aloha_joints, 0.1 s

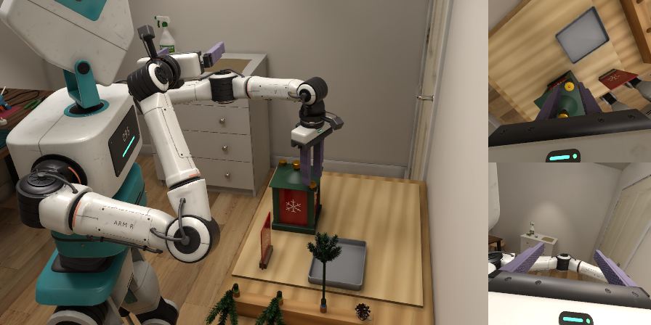R joints 78 13 -30 127 -105 66 22, 311 110 605, 17 98 -7, 98 -16 9, 128. L joints 88 20 -78 58 -98 99 -1, 595 164 212, 0 1 -100, -62 -78 0, 45. Torso joints 387. Base. Camera 524 -963 924, -9 86 -50, 100 6 -7
[1.542, 0.348, -1.359, 1.017, -1.704, 1.732, -0.013, 0.35, 1.353, 0.229, -0.518, 2.219, -1.838, 1.156, 0.384, 1.00, 0.387, 0.000, 0.000, 0.000]

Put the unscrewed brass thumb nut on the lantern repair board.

[1.511, 0.357, -1.367, 1.031, -1.714, 1.698, -0.014, 0.35, 1.353, 0.229, -0.518, 2.220, -1.837, 1.156, 0.384, 1.00, 0.387, 0.000, 0.000, 0.000]
